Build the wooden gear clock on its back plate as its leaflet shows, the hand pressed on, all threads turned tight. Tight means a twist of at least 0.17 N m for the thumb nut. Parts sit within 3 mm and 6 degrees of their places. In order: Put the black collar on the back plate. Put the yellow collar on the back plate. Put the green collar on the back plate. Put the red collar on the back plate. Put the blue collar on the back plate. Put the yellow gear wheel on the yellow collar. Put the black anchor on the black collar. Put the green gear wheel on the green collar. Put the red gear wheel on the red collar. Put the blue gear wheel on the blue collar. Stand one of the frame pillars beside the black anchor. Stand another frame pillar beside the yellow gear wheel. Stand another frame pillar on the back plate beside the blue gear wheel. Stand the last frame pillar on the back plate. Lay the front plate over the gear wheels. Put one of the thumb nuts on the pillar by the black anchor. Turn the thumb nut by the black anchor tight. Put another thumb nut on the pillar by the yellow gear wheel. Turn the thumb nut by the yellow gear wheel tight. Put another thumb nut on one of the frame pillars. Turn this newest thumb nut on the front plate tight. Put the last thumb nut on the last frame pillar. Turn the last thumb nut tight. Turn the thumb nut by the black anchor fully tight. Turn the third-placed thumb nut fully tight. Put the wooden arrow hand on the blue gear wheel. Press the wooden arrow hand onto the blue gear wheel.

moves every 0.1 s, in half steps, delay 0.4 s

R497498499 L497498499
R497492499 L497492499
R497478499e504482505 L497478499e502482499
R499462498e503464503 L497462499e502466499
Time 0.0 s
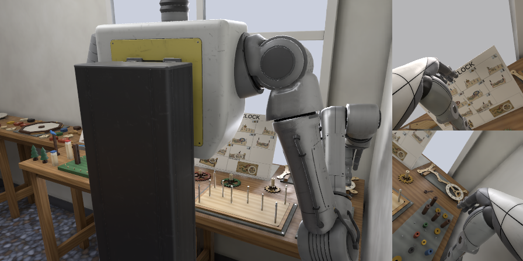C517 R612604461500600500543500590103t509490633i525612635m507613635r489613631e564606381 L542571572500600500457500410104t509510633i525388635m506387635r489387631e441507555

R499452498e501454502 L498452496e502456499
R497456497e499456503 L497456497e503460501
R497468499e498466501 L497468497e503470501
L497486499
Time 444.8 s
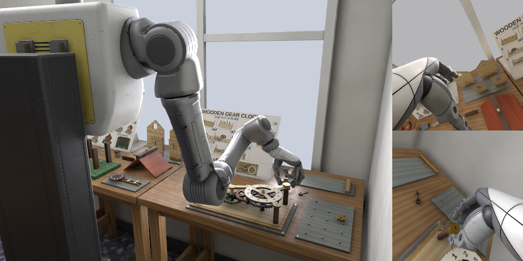C517 R578629497500600499600500496029t515528634i525574635m507573636r489543571e506598426 L426561593500600500467500406104t509510633i525388635m506387635r489387631e331493550

R501496497503386503500
R503496497503384503500
R503496497503384503500
R504496498502386504500e640366494
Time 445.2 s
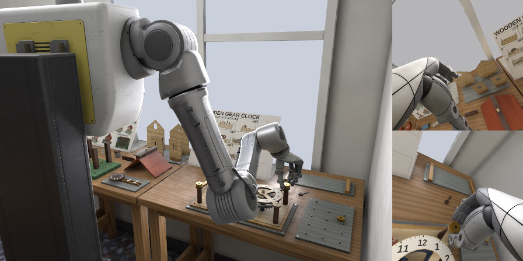C517 R578629497500600498571501570029t515528634i525574635m507573636r489543571e522591401 L427561593500600500467500406104t509510633i525388635m506387635r489387631e331493550

R506496498502388504500e619384535
R504494500502388504500
R503490501502386504500e560452592
R501488502502408504500e534478586
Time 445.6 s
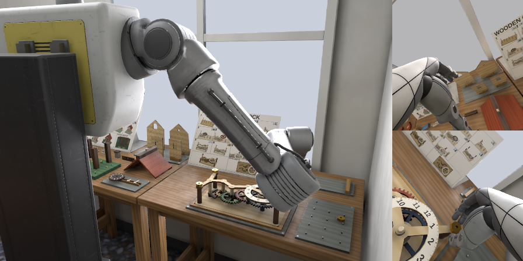C517 R578630497501600498497502600029t515528634i525574635m507573636r489543571e550567391 L427561592500600500467500406104t509510633i525388635m506387635r489387631e331493550

R498490501502452504500
hold
hold
hold
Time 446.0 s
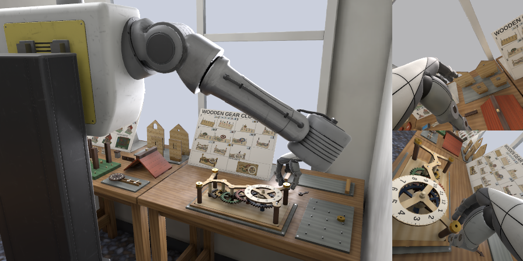C517 R578629497501600500430501572029t515528634i525574635m507573636r489543571e563556405 L427561593500600500467500406104t509510633i525388635m506387635r489387631e331493550

hold
Rt500501500i500499500m500498500
Rt501504500i500496500m500494500
R497496499500498500500
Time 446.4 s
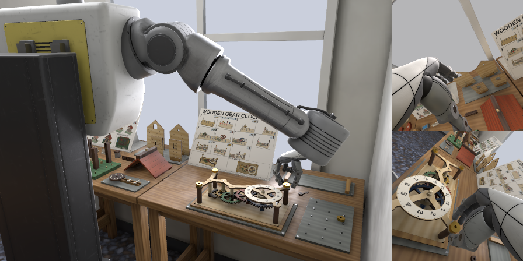C517 R578629497500600500426500567029t515528634i525574635m507573636r489543571e564555407 L427561592500600500467500406104t509510633i525388635m506387635r489387631e331493550

Rt501504500i500496500m500494500
R499496498500500500500t501504500i500496500m500494500
R499498498i500496500m500499499
Rt500499500i500498500
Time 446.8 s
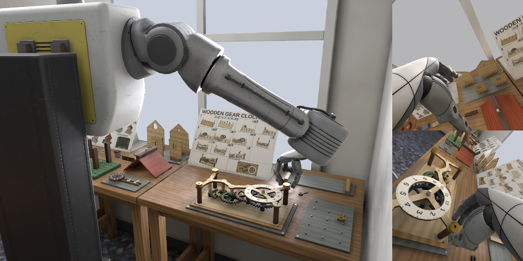C517 R578629497500600500426500567022t515531634i525571635m507569636r489543571e564555407 L427561593500600500467500406104t509510633i525388635m506387635r489387631e331493550

Rt500506498i500498499m499494497r500500499
Rt501513496i499495498m499491497r500500497
Rt501511497i499496498m499493498
R497498497500508500500t501511497i499495499m500493498r500500497
R497500497499546498500t501512496i499494498m500492497r500500497
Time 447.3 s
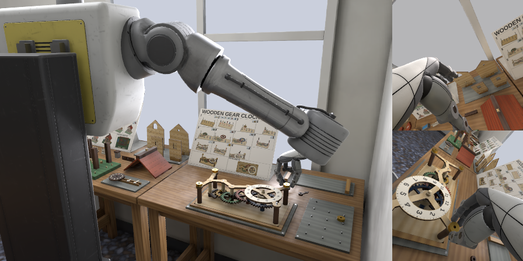C517 R578629497499600500426500567019t516532634i526568635m507567635r489543571e564555407 L427561593500600500467500406104t509510633i525388635m507387635r489387631e331493550

R498500496499590498500t501513496r500500497
R498500494500614500500t501515496i499493498r500500497e452536416
R496500495502620499500t501516495i499492497m499491496r500501497
R495500498502620499500t501517495i499491498m499490496r500501497e391612461
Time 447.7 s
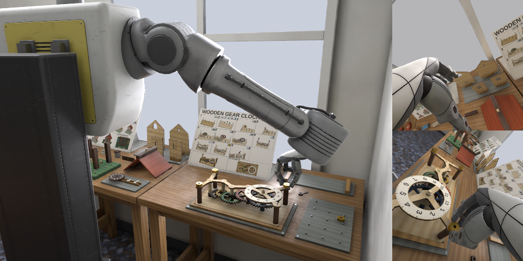C517 R578629497500600499434501575016t516534634i525568635m507566635r489543567e563555404 L427561593500600500467500406104t509510633i525388635m506387635r489387631e331493550

R494500500503620497500t501517495i498490497r500501497
R496500502501622497500t501517494r500501498
R496500502501622497500t501517494i498491497r500501498
R496500502499622498500t501518494r500501499
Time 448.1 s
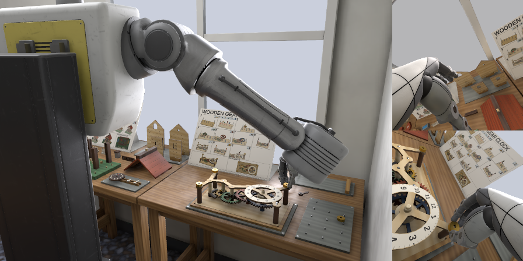C517 R578629497499600499509502600015t516535634i526568635m506566635r489544563e549568390 L427561592500600500467500406104t509510633i525388635m506387635r489387631e331493550

R496500502498622496500t501518494m500492497r500502499
R496500502498622496500t501518494
R496500502497622499500t500519494i499492498e435526642
R497500503497622499500t500519494e475502634
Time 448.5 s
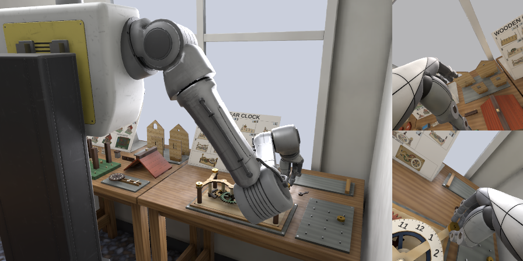C517 R578629497498600501574501568015t516534634i525567635m506564635r489545561e522591402 L427561593500600500467500406104t509510633i525388635m506387635r489387631e331493550

R499500503497620499500t500518494
R501500502497620499500t500518494
R502500504497620499500t500519494
R502498504497622499500t500519494m500493497e500450652
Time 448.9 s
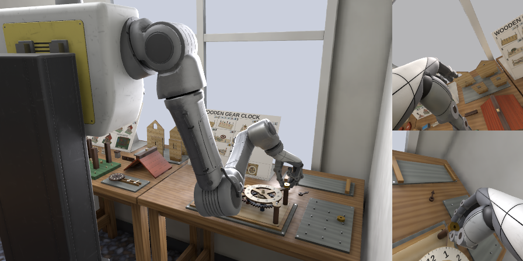C517 R578629497499600501599502489015t516534634i525567635m506565635r489547560e508598428 L427561593500600500467500406104t509510633i525388635m506387635r489387631e331493550

R502498504498614501500t500519494e497436653
R501500502498574501500t500519494e495448608
Rt500519494
Rt499517494i499491497m500491496
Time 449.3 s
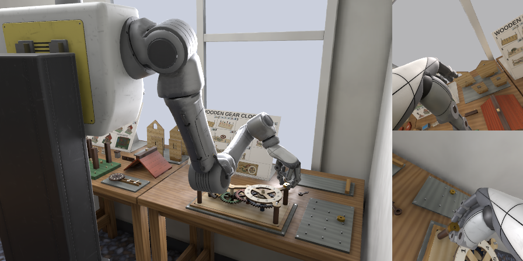C517 R578629497500600501558501419015t516534634i525567635m506564635r489547560e505592456 L426561593500600500467500406104t509510633i525388635m506387635r489387631e331493550

R502500499t499517494
Rt499513496i499493498m500493497
Rt500504499i500498499m500498499
Rt500499500i500501500m500501500
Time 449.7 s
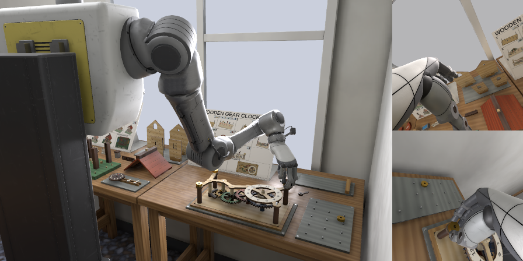C517 R578629497500600501519501402015t516535634i525568635m506565636r489547560e504586469 L426561593500600500467500406104t509510633i525388635m506387635r489387631e331493550

hold
Rt500499500i499501500m500501500
Rt500499500
Rt500497500i500503500m500503500
